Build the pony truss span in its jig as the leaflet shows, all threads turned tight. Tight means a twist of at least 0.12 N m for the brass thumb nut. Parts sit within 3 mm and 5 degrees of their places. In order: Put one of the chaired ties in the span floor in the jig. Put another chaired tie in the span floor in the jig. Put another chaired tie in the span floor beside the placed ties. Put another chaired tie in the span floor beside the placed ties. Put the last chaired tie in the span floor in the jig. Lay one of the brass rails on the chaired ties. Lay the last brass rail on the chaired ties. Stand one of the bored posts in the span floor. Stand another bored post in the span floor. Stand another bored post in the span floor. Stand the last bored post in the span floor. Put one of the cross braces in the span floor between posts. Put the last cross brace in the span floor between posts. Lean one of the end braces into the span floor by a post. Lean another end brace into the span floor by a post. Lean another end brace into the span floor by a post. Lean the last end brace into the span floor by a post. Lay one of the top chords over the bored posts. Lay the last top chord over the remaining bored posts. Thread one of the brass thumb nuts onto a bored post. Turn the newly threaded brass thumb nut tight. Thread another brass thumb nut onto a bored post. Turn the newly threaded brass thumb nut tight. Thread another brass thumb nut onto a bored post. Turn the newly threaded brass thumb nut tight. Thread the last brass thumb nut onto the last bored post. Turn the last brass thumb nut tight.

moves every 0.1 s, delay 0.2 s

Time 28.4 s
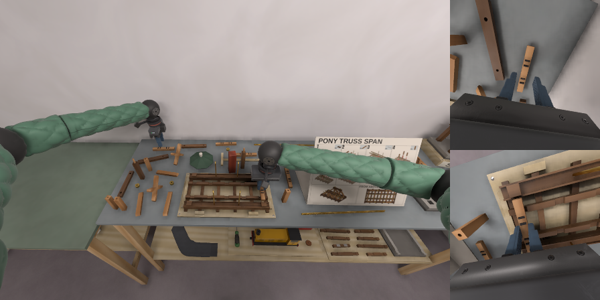C544 R539666361500600501400500501015e656600313 L409667437500600500496500600034e349579329 E501543

hold
hold
R500499499
hold
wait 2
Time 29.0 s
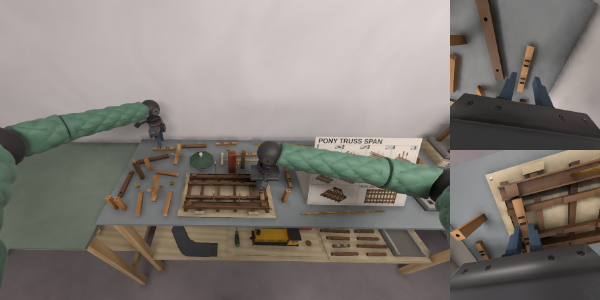C544 R538667361500600501400500501015e655601313 L409667437500600500496500600034e349579329 E501543

R500501499
R500503499
R500503499
R500502498
R501501497
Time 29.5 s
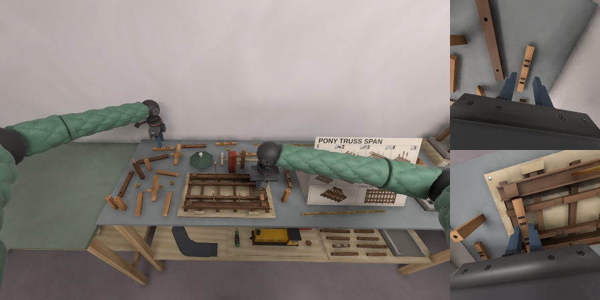C544 R538668361500600501400500502015e655601313 L409667437500600500496500600034e349579329 E501543

R501501498
R501502499
R500503499
R500503499
